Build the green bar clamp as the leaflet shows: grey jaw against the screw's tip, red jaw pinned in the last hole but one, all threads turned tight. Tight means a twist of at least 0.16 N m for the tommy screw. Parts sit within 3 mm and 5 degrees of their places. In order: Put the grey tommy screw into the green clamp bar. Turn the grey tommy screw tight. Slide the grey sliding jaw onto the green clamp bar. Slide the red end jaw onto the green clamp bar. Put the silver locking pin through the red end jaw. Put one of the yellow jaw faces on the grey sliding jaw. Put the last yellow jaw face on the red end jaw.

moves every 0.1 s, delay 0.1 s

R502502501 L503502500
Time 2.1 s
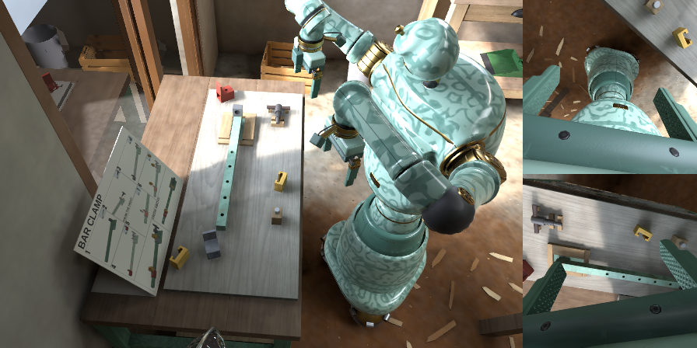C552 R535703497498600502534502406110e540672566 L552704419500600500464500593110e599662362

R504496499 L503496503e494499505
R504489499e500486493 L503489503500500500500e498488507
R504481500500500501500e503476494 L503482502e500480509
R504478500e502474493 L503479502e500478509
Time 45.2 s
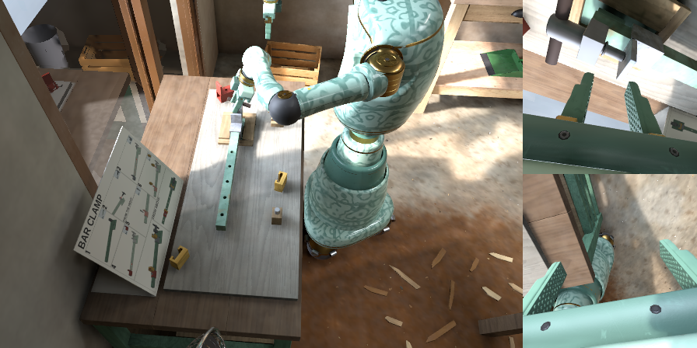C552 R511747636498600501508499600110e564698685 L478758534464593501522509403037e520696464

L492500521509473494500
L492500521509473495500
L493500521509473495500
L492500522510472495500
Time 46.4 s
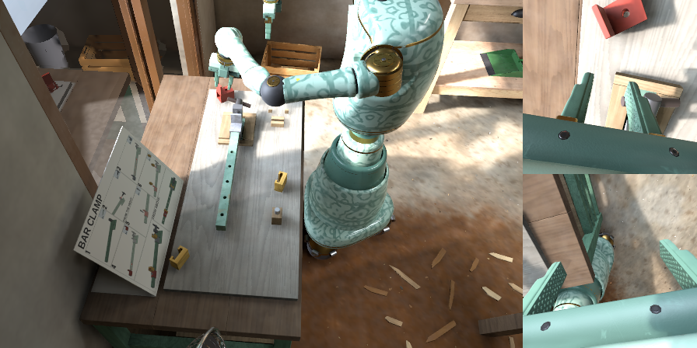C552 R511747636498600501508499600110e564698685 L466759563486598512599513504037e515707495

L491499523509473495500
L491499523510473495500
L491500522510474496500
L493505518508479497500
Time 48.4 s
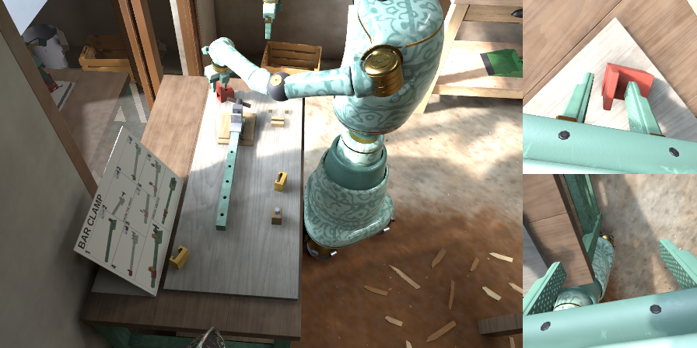C552 R511747636498600501508499600110e564698685 L462775576487597522585499552037e520718511

hold
L501499500501500500462
hold
hold
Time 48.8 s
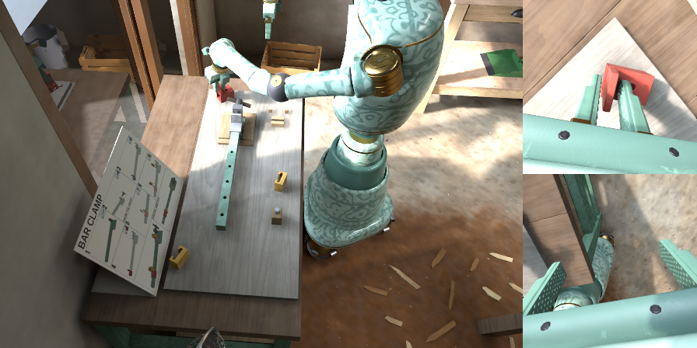C552 R511747636498600501508499600110e564698685 L462775576487596523585499552007e520718511

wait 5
L501500500
hold
hold
L501495501
L501488501
L500476500
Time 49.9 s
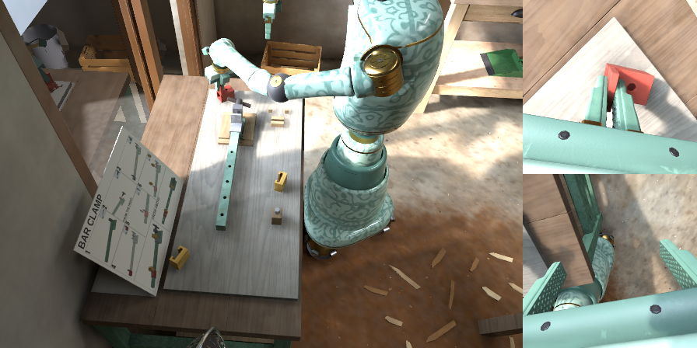C552 R511747636499600501508499600110e564698685 L462774576487597523585499552007e519718511

L500466499
L501458499
L501456500
L501458500
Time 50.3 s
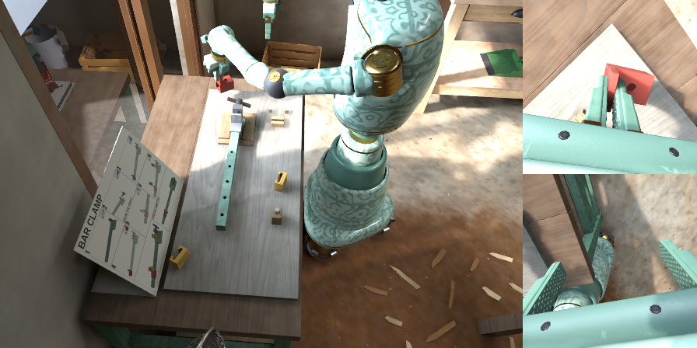C552 R511747636498600501508499600110e564698685 L462758576487597523585499552007e516710508

L501462500
L500472500
L500482500
L501491500
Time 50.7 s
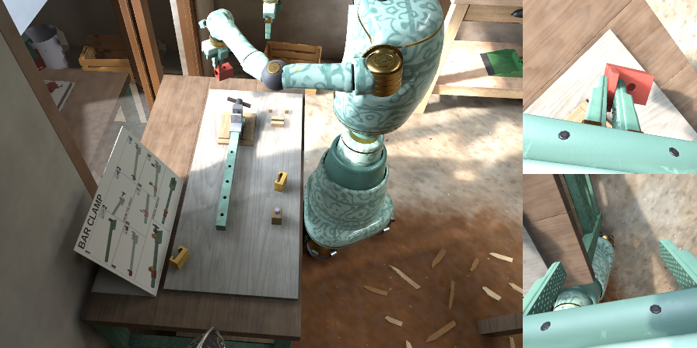C552 R511747636498600501508499600110e564698685 L462746576487597523585499552007e515703508

hold
hold
hold
B500506500
B500516500
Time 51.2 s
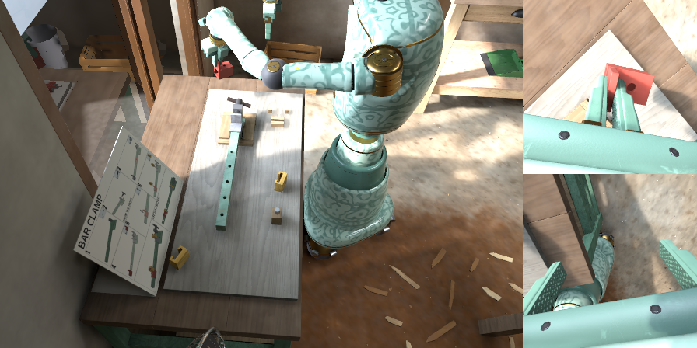C552 R511748635498600500508500600110e564698684 L462746575487597522585499552007e515703507

B499527500
B499538500
B499547500
B499553499
